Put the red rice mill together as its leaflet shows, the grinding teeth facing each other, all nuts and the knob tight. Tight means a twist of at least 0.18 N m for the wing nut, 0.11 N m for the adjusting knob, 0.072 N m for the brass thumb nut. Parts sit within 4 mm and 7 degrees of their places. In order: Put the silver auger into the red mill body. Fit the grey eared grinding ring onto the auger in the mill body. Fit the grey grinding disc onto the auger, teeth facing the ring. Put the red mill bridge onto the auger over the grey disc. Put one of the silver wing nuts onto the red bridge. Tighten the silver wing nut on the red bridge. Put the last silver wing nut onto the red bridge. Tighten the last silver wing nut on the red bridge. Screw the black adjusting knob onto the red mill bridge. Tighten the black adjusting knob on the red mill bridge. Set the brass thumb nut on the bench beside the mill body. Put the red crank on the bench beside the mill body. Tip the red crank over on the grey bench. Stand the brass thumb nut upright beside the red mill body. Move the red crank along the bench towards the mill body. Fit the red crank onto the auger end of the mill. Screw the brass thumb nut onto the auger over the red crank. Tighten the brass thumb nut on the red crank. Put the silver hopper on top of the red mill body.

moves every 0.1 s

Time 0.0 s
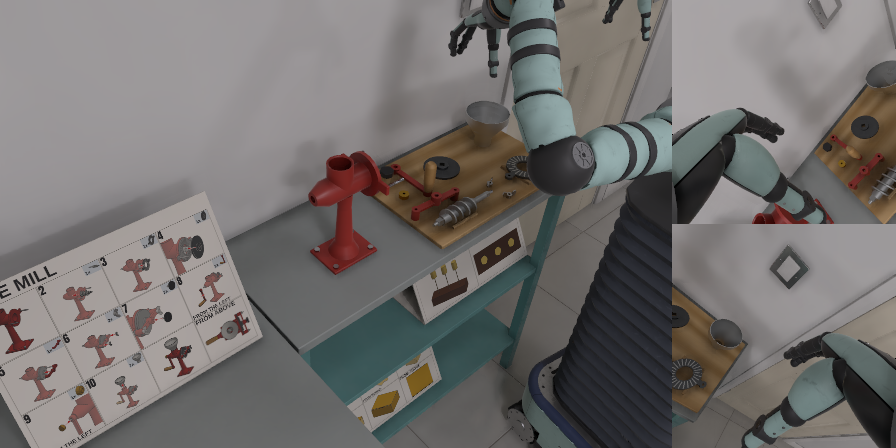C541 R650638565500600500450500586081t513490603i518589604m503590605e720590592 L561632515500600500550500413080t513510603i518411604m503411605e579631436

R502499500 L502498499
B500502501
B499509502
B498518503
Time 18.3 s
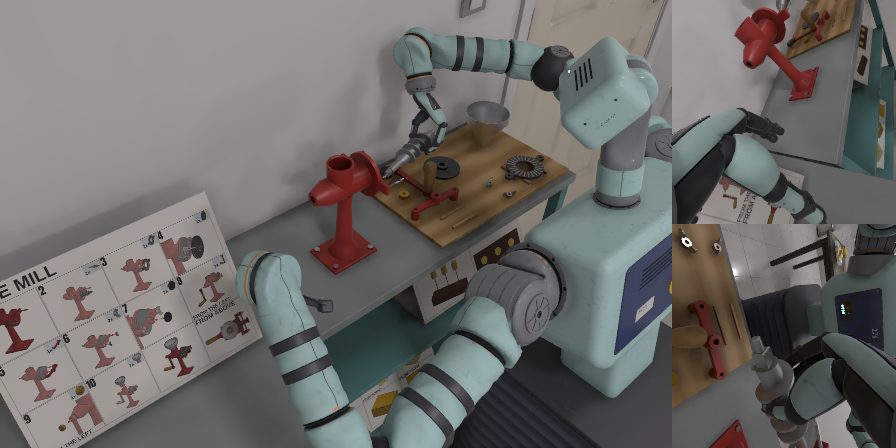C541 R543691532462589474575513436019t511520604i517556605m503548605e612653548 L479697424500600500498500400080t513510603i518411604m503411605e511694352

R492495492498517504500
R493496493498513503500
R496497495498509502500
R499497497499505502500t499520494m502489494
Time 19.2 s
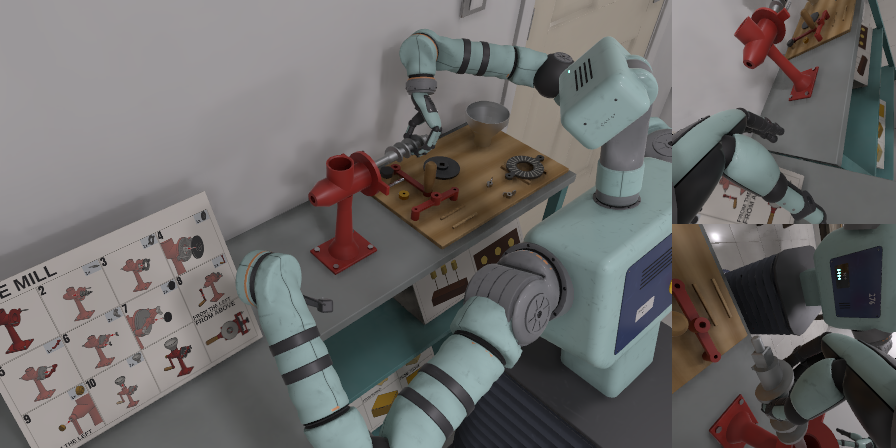C541 R540690530454587480562514422019t511520604i517556605m503548605e615658550 L479697424500600500498500400080t513510603i518411604m503411605e511694352

R495499487499500501500
R488499482
R482498480
R481498481
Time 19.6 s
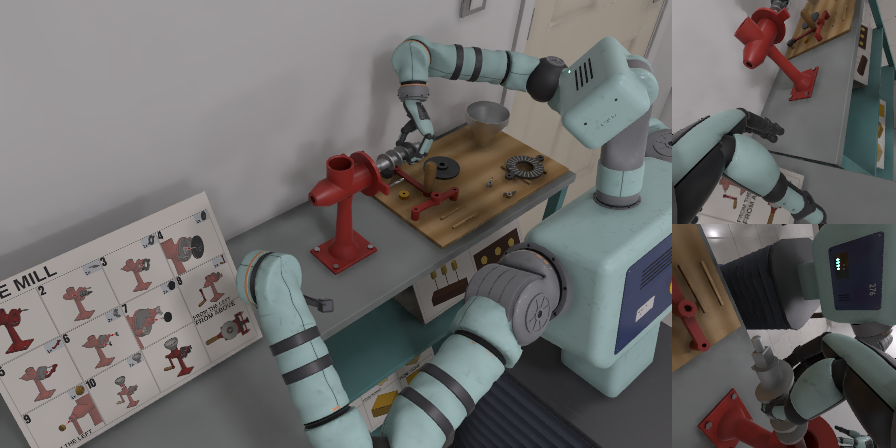C541 R535691524454586479562514422019t511520604i517556605m503548605e609659547 L479697424500600500498500400080t513510603i518411604m503411605e511694352

R483498484
R487497487
R490496490
R491497491
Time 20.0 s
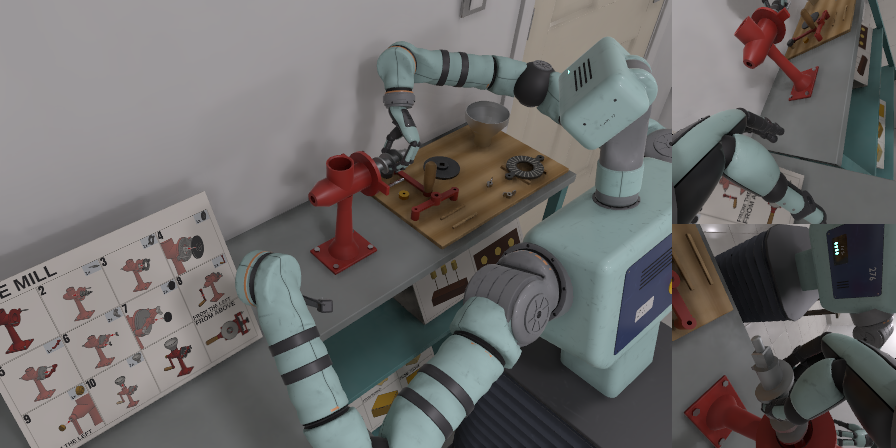C541 R527691517454586479562514422019t511520604i517556605m503548605e602658542 L479697424500600500498500400080t513510603i518411604m503411605e511694352

R491497490
R490497490t500520494m501488493
R490497490
R491497491
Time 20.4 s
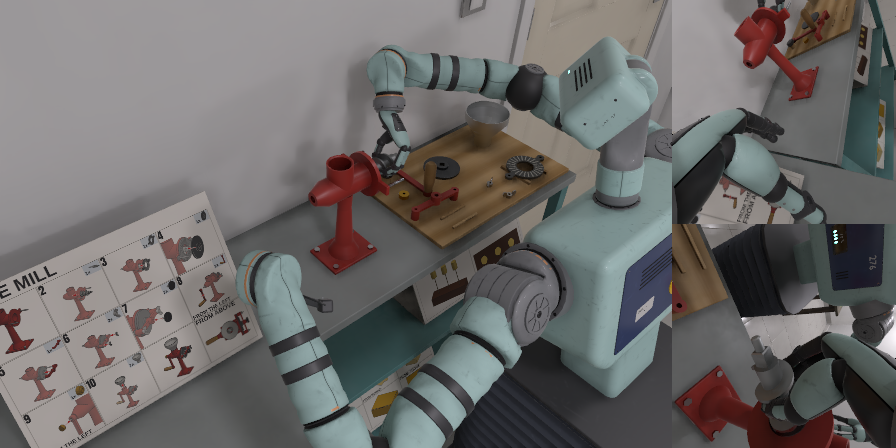C541 R521691513454586479562514422019t512520604i517556605m504548605e597658537 L479697424500600500498500400080t513510603i518411604m503411605e511694352

R492497491
R494497493
R496497495
hold
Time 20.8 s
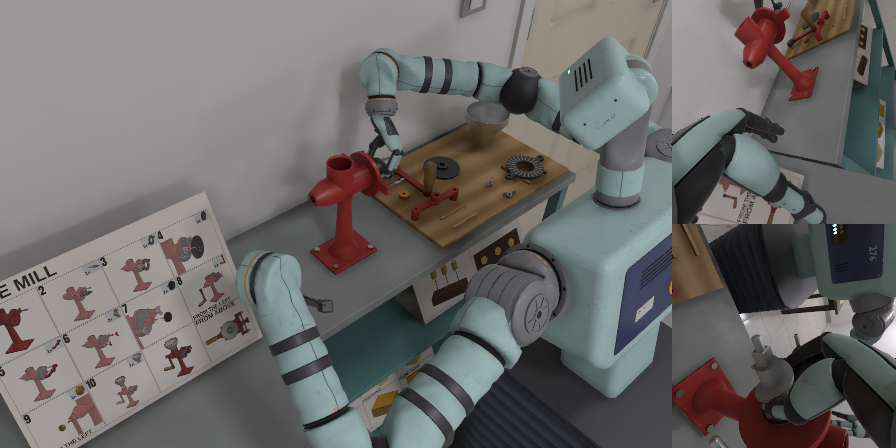C541 R518691510454586479562514422019t512520604i517556605m505548605e593657533 L479697424500600500498500400080t513510603i518411604m503411605e511694352

R501497499
hold
hold
R502499500t500515496i500490497m500491495
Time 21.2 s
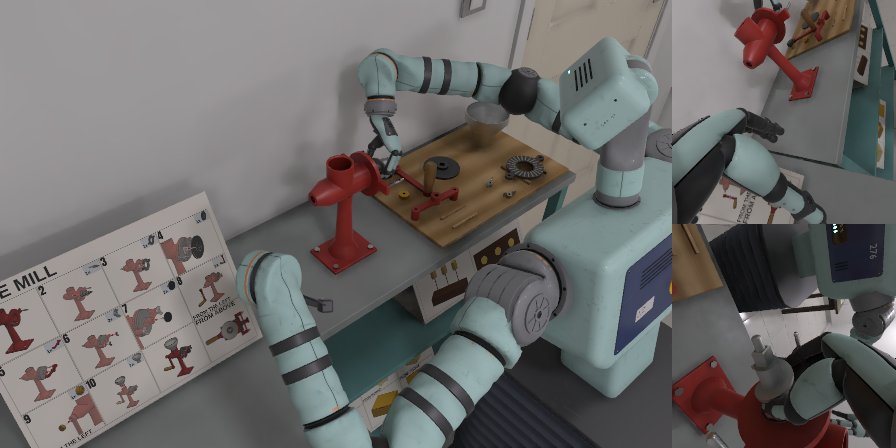C541 R517691510454586479562514422019t512521604i517556605m505548605e593657533 L479697424500600500498500400080t513510603i518411604m503411605e511694352

Rt500505499i500497499m500497499
Rt500499500i500501500m500501500
Rt500499500i500502500m500501500
Rt500498500i500502500m500502500
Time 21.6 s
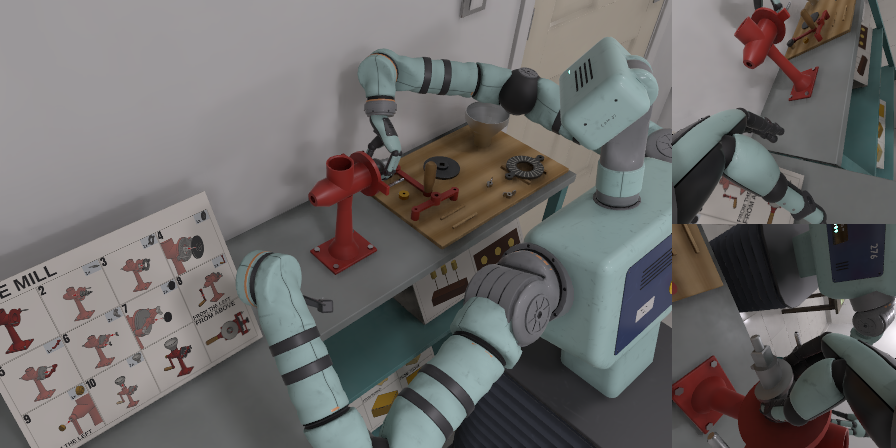C541 R517691510454586479562514422023t512519604i518558605m505550606e593658533 L479697424500600500498500400080t513510603i518411604m503411605e511694352

Rt500498500i500502500m500502500
Rt500495500i500505500m500507499
Rt500489500i500513500m500519499
Rt501489500i500513500m499516500
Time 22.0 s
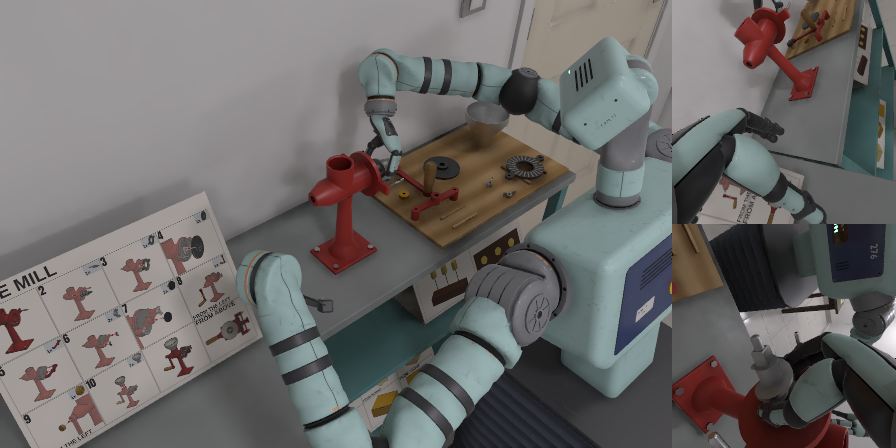C541 R517691510454586479561514422033t512514604i518563605m505557605e593658533 L479697424500600500498500400080t513510603i518411604m503411605e511694352

Rt501493500i500508500m499514500
R502498499t501498500i500502500m499508500
Ri500499500m498507500
hold
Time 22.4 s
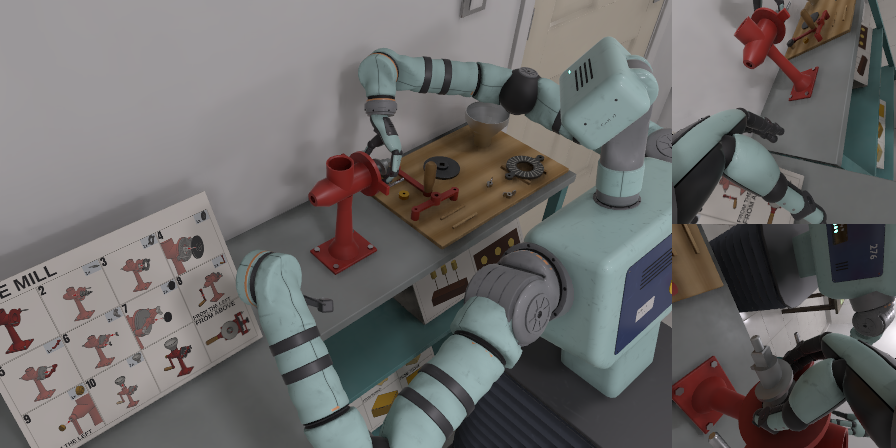C541 R517691510454586479561514422050t513508604i518571605m504571605e593658533 L479697424500600500498500400080t513510603i518411604m503411605e511694352

Rm498504500
hold
Rm499503501
R502498498m499502501
R504494499
R506489501m499501501
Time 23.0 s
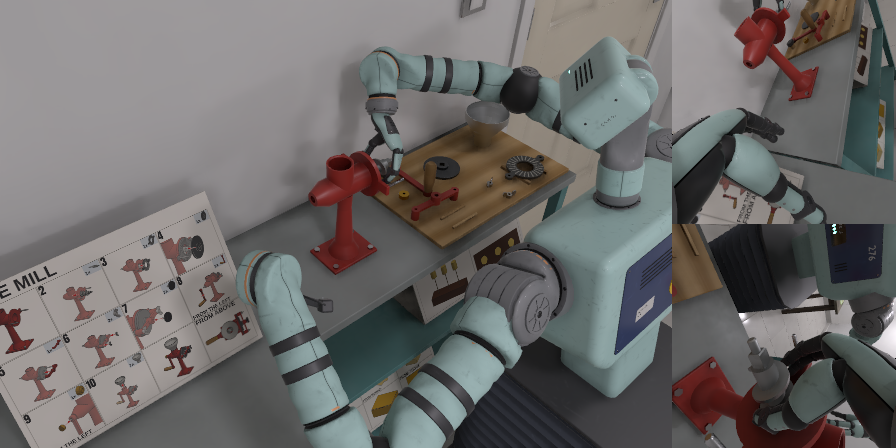C541 R518690510454586479562514422051t513508604i518571605m503574606e593657534 L479697424500600500498500400080t513510603i518411604m503411605e511694352

R509484503
R512481504m500498500
R513482505502498503500m501497499
R512485505503495506500
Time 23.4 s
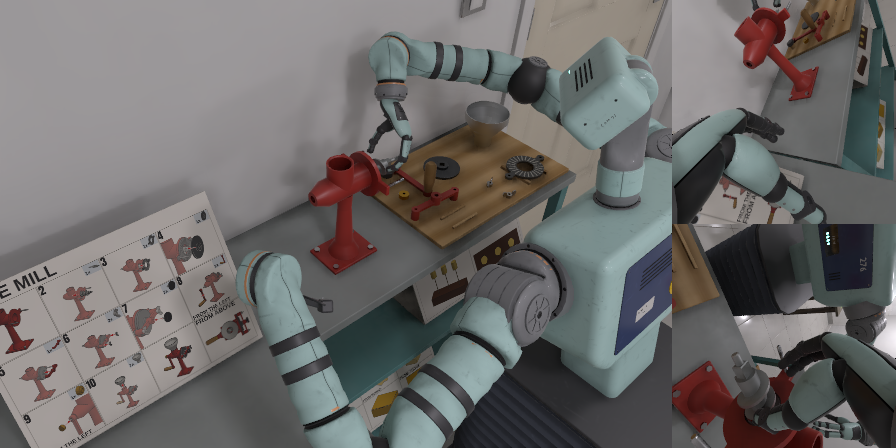C541 R522682512452585480563518424050t513508604i518571605m503572605e597653537 L479697424500600500498500400080t513510603i518411604m503411605e511694352

R511490505505492510500
R510496505506490512500
R510501507506490513500
R511503508506490514500
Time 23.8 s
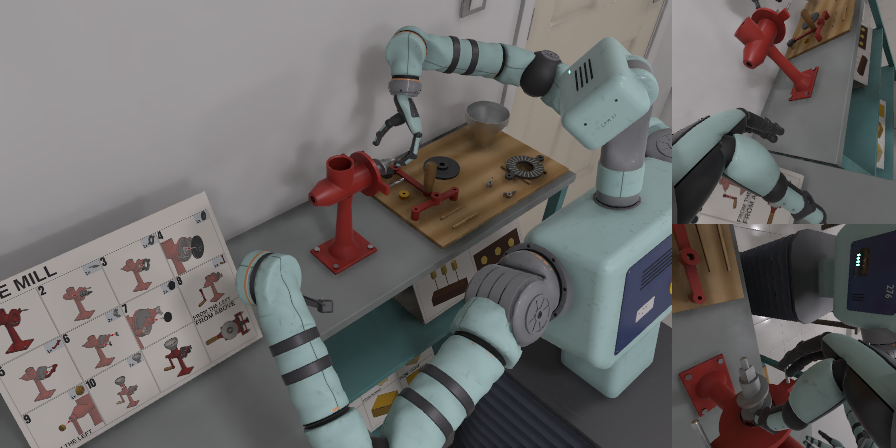C541 R526682515439577479568536436050t513508604i518571605m504571605e604653543 L479697424500600500498500400080t513510603i518411604m503411605e511694352

R511505508506490514500
R510506508506490514500
R510507508506490514500
R510507509506491514500
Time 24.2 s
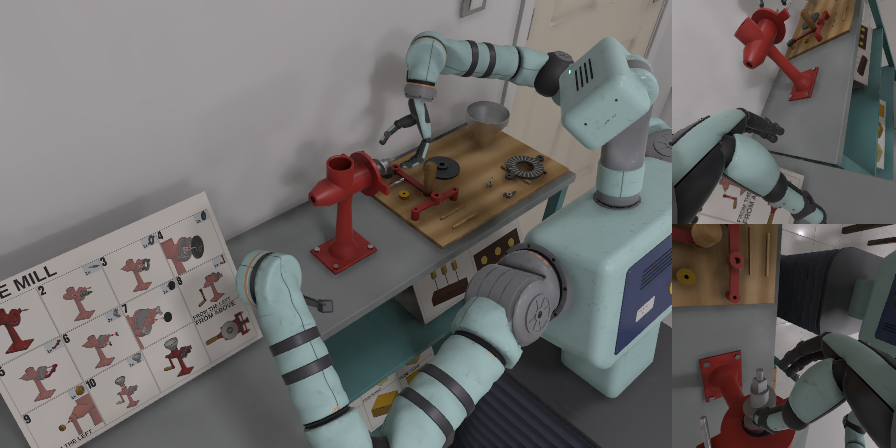C541 R529684519427564476566557451050t513508604i518571605m504571605e613657549 L479697424500600500498500400080t513510603i518411604m503411605e511694352

R510507508506491514500
R509507508506490514500
R508506508506490514500
R508506507506491514500
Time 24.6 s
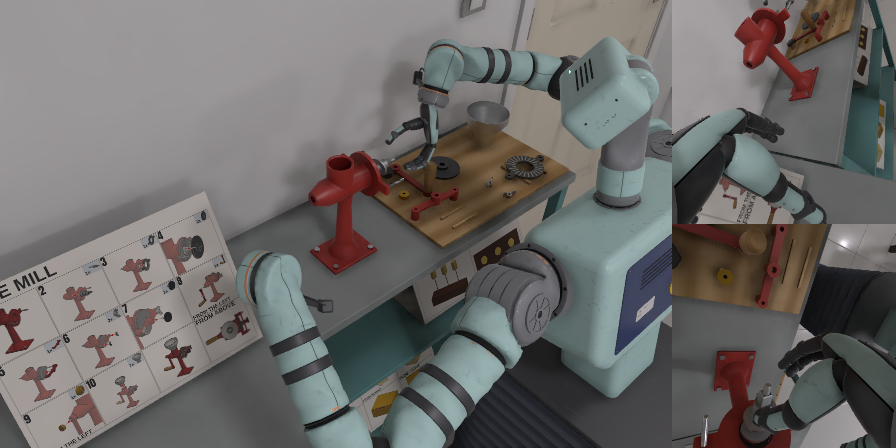C541 R532688522419550470558574466050t513508604i518571605m504571605e622661554 L479697424500600500498500400080t513510603i518411604m503411605e511694352

R507506506506491514500
R507504506506491514500
R506503505506491514500
R505503505506490514500
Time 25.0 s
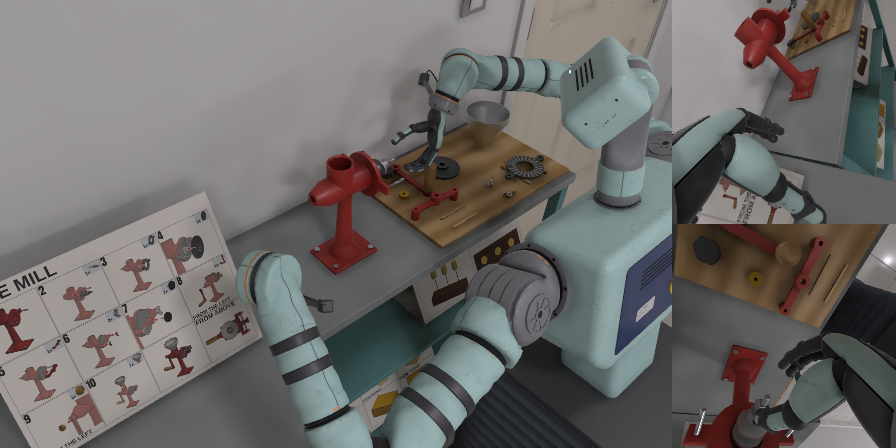C541 R534689524414535462544588481050t513508604i518571605m504571605e630667557 L479697424500600500498500400080t513510603i518411604m503411605e511694352

R504503504506490515500
R504503503506491515500
R503502502505491514500
R502501502506491514500
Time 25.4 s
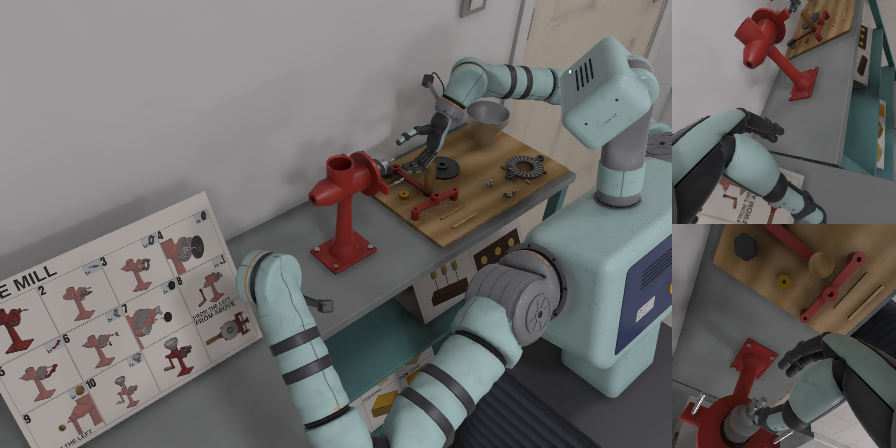C541 R535691525414521453528596493050t513508604i518571605m504571605e637672558 L479697424500600500498500400080t513510603i518411604m503411605e511694352

R501501501506492515500
R501500500506492515500
R500500500506491515500
R499500500506491514500
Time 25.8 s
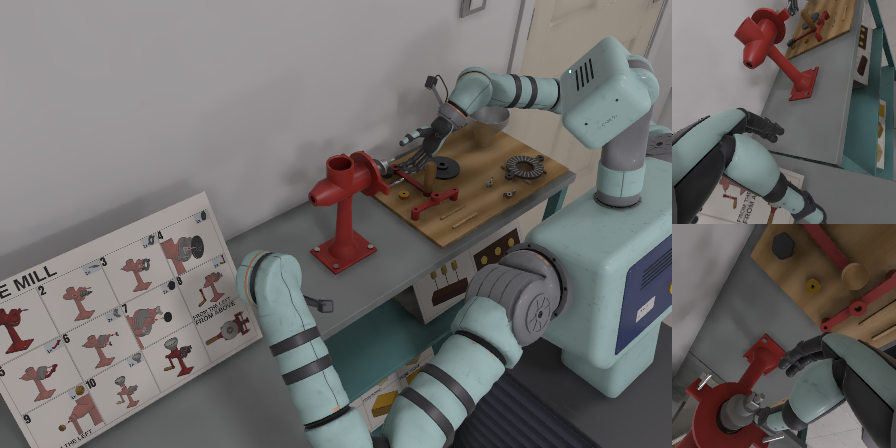C541 R534691525419506442503600506050t513508604i518571605m504571605e641678558 L479697424500600500498500400080t513510603i518411604m503411605e511694352

R499499499504493511500
R499499499503496508500
R500499499
hold
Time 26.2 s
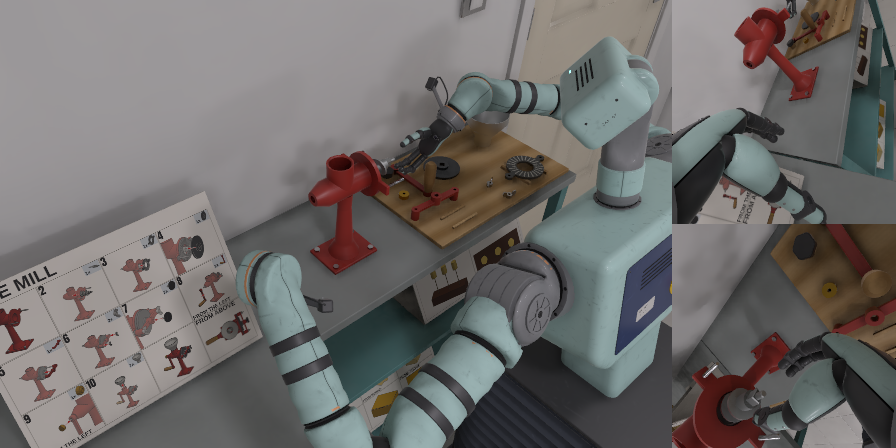C541 R534691525422501438493599510050t513508604i518571605m504571605e642682557 L479697424500600500498500400080t513510603i518411604m503411605e511694352

R502498500500500501500
hold
hold
R498499498500499500500t500503500i500497500m500498500
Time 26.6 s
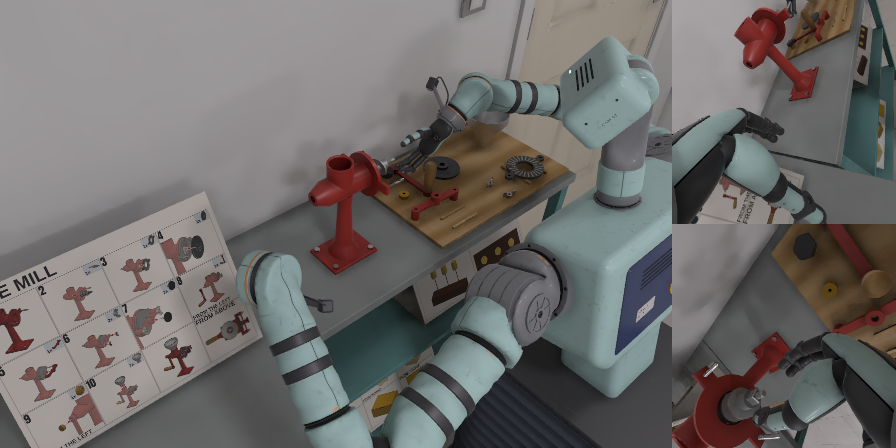C541 R534691525422500438492599510050t513508604i518571605m504571605e642682557 L479697424500600500498500400080t513510603i518411604m503411605e511694352

R495499496t500505500i500494500m500495500
R493498494500499500500
R493498493500499500500t500505500i500495500m500495500
R493499493t500504500i500497500m500496500
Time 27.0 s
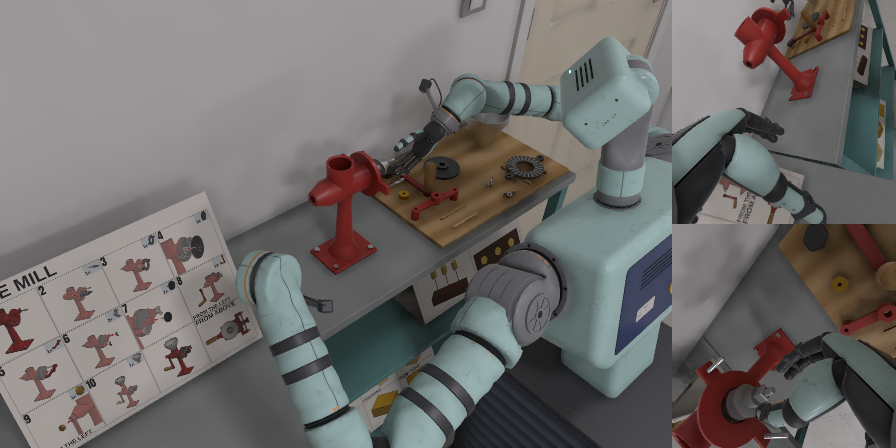C541 R530691522423500436492599510039t513513604i518564605m504565605e638682557 L479697424500600500498500400080t513510603i518411604m503411605e511694352

R493499494m500499500
R493498493t500510499i500494500m500497500
R494498493t500501500i500499500m500500501
R496498495500500500500t500507499i500495500m500497500
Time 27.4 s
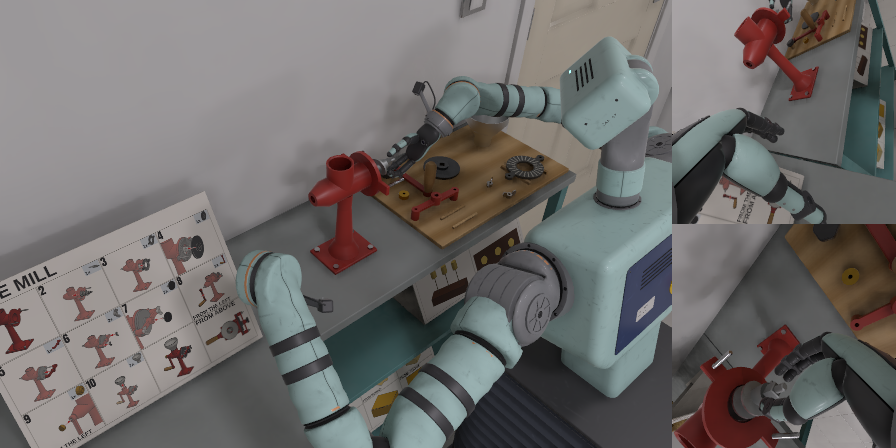C541 R527691520423500436492599510030t513519604i518561605m504563605e634682556 L479697424500600500498500400080t513510603i518411604m503411605e511694352

R497498496t499497500i500502500m500499500
hold
hold
Rm500501500
hold
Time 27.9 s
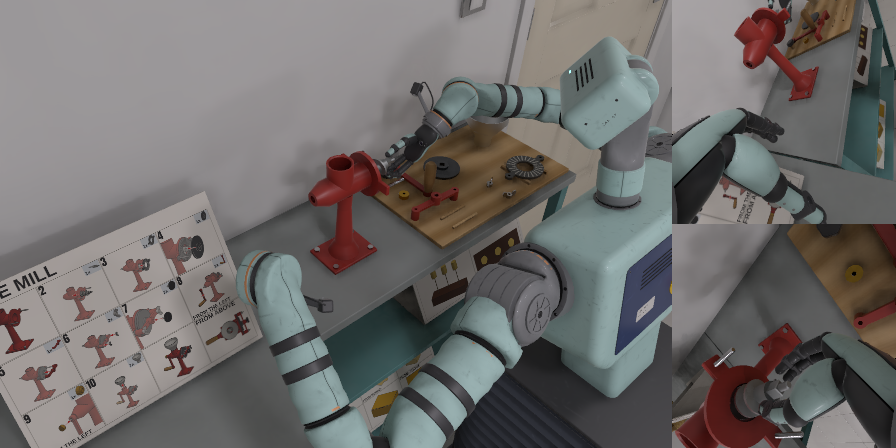C541 R526691519423500436492599510033t512517604i518562605m504563605e633682556 L479697424500600500498500400080t513510603i518411604m503411605e511694352

Rt500502500i500498500m500497500
Rt500504500i500496500m500495500
Ri500496500
Rt500504500i500496500m500495500
Rt500503500i500496500m500495500
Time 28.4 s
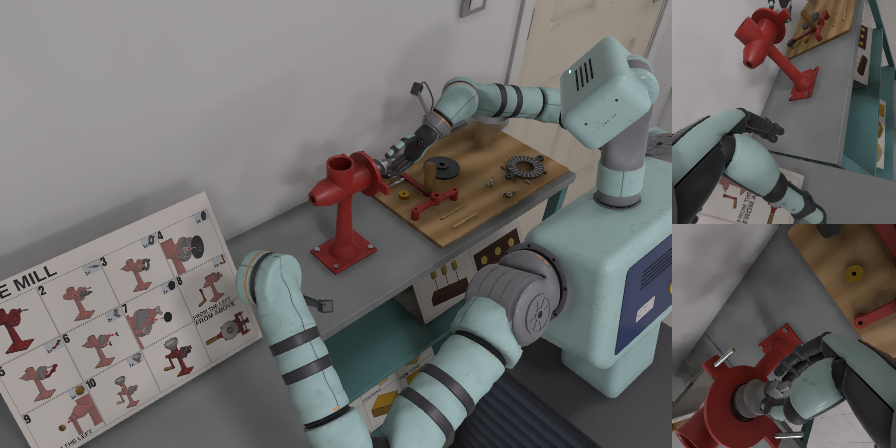C541 R526691519423500436492599510025t513520604i518558605m504558605e633682556 L479697424500600500498500400080t513510603i518411604m503411605e511694352

Rt500503500i500496500m500495500
Rt500503500i500496500m500495500
Rt500503500i500496500m500495500
Rt500503500i500496500m500495500
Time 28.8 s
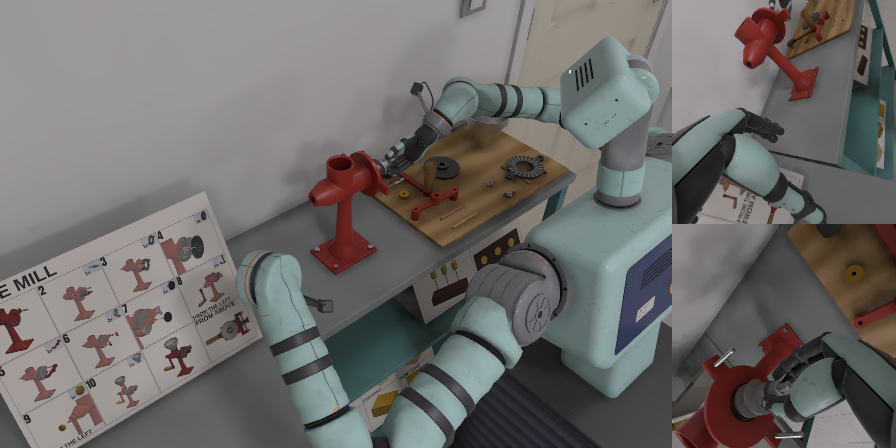C541 R526691519423500436492599510016t513524604i518554605m504552605e633682556 L479697424500600500498500400080t513510603i518411604m503411605e511694352

Rt500503500i500495500m500495500
Rt500504500i500495500m500497500
Rt500504500i500495500m500500499
Rt500499500i500495500
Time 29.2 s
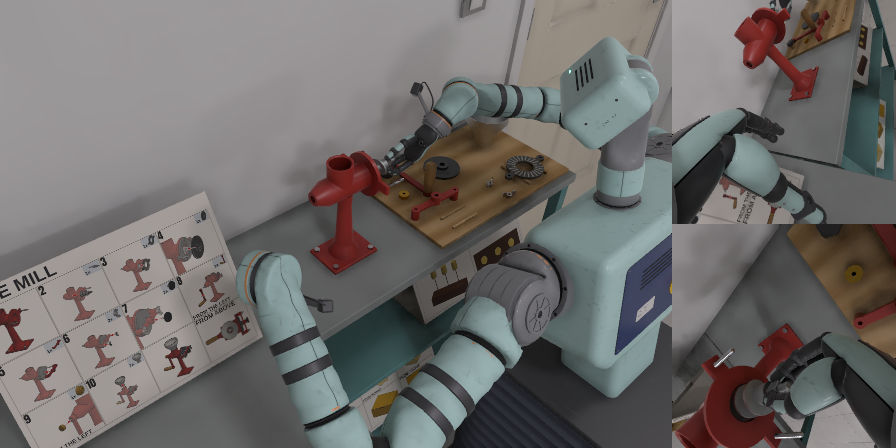C541 R526691519423500436492599510010t513526604i518549606m504549606e633682556 L479697424500600500498500400080t513510603i518411604m503411605e511694352

Rt500502499i500498499m500497499
Rt501508498i499495498m500495499
Rt501513497i499493497m500494499
hold
Ri500492497
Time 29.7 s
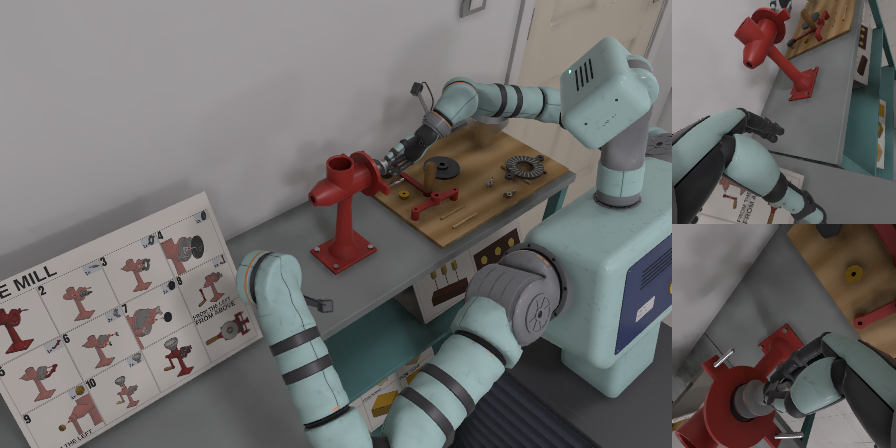C541 R526691519423500436492599510007t513528604i517548605m503548606e633682556 L479697424500600500498500400080t513510603i518411604m503411605e511694352

Rt501511496m500495498
hold
Rt501512496m500493497
hold
R501498498
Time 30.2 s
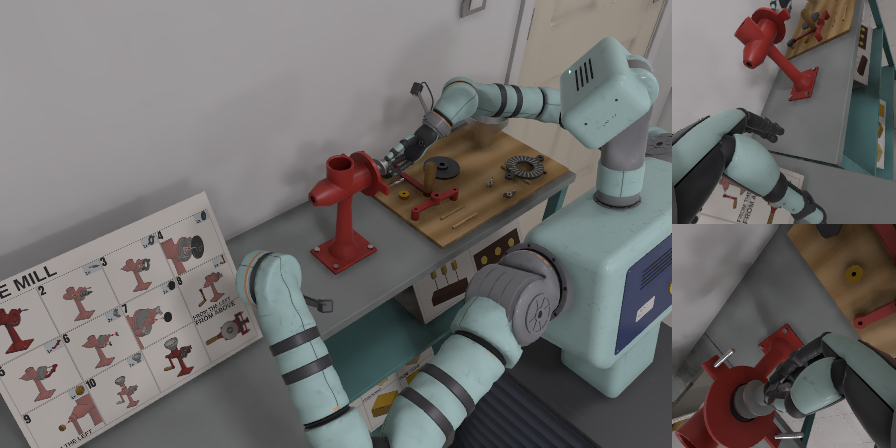C541 R526691519423500436492599510006t512528604i518546605m503547605e633682556 L479697424500600500498500400080t513510603i518411604m503411605e511694352

R500497497499501499500
R499497497497502498500
R498498496496501497500
R497498495495500497500
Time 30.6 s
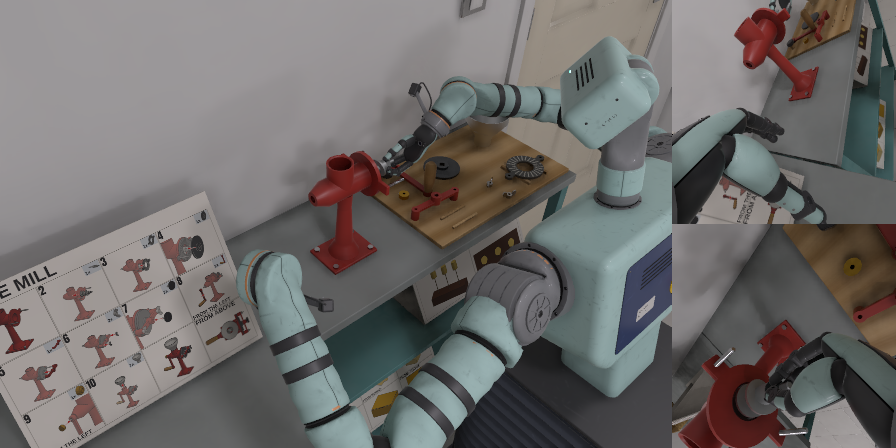C541 R525691518422500437495600506004t513530604i518545604m503547605e632682556 L479697424500600500498500400080t513510603i518411604m503411605e511694352

R496498495495500496500t500510497
R497498496495501495500t499509497
R498498496494501496500
R498498496494500496500
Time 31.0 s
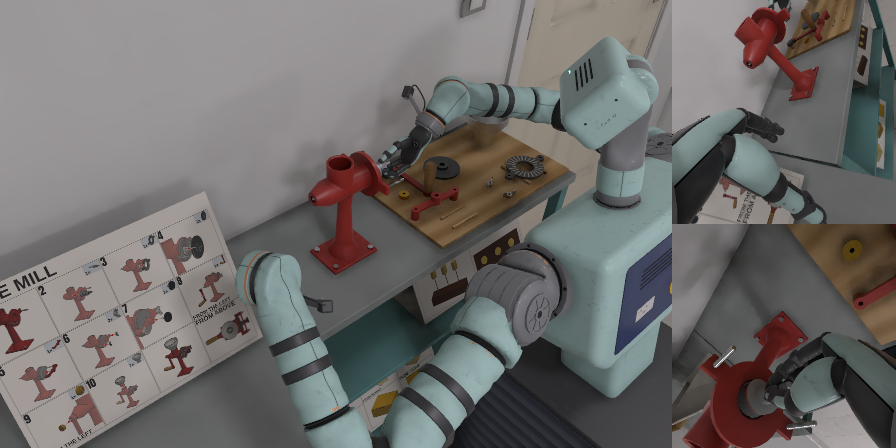C541 R523691516422500438503600497003t514530604i518545604m502547605e628682555 L479697424500600500498500400080t513510603i518411604m503411605e511694352

R497498497494500496500
R496498496495500496500t498510496m501493497
R497498496495500496500t498509497i499496499
R498498496494500496500
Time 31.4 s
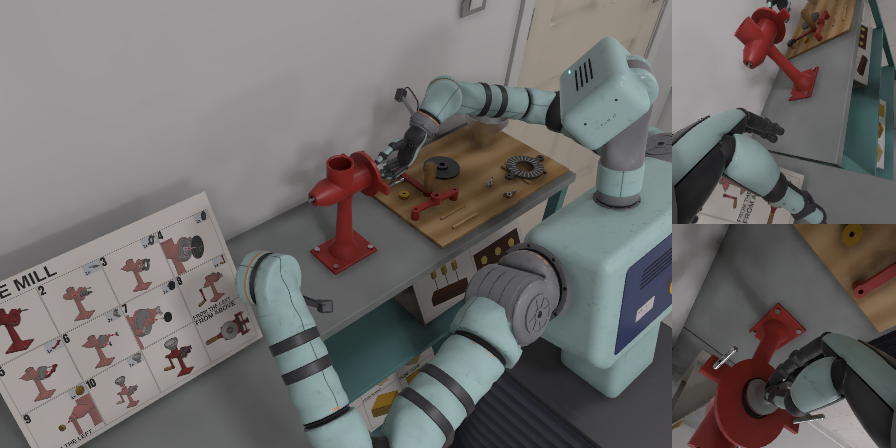C541 R521691515422500438510599488003t514530604i518545605m502547605e625682554 L479697424500600500498500400080t513510603i518411604m503411605e511694352

R498498496494500496500t498508497
R498498496495500496500
R498498496495500496500
R497498496494500495500
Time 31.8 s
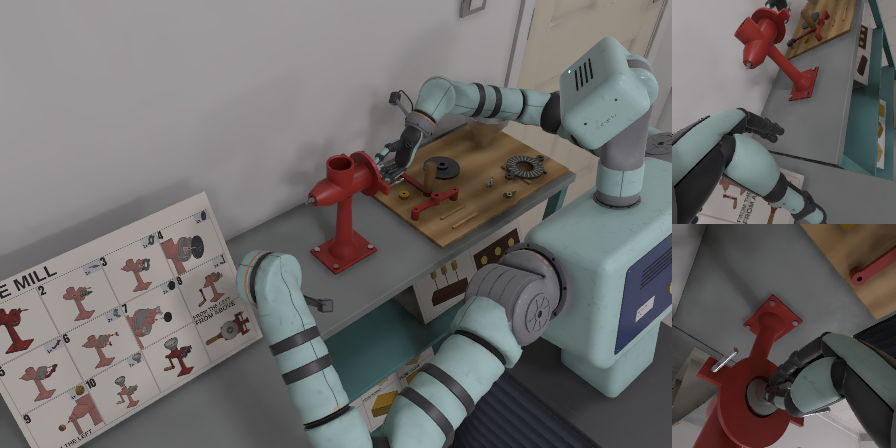C541 R519691514422500437515597481003t514530604i518545605m503547605e622682552 L479697424500600500498500400080t513510603i518411604m503411605e511694352

R497498496494500496500t497509497
R498498496495500496500
R498498497495500496500
R498498497496500497500i500495498
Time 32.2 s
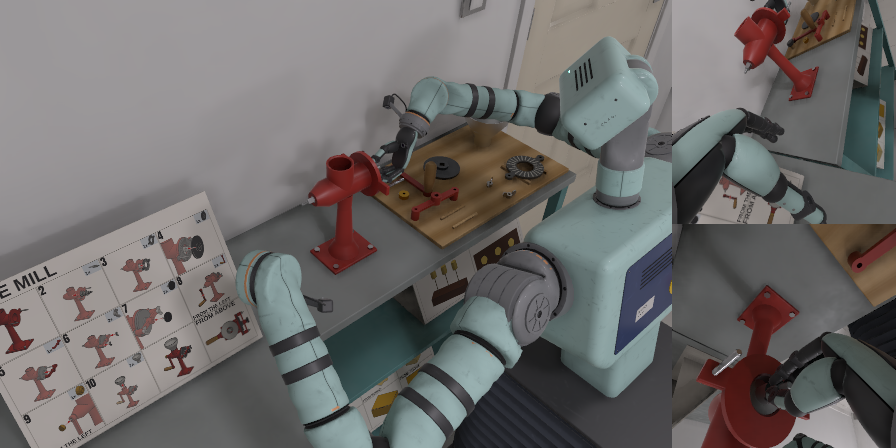C541 R517691512422500437523593472003t514530604i518545605m502547605e619682551 L479697424500600500498500400080t513510603i518411604m503411605e511694352

R499498498497501498500t497508497
hold
R502498499i499496498
R502498499500500500500
hold
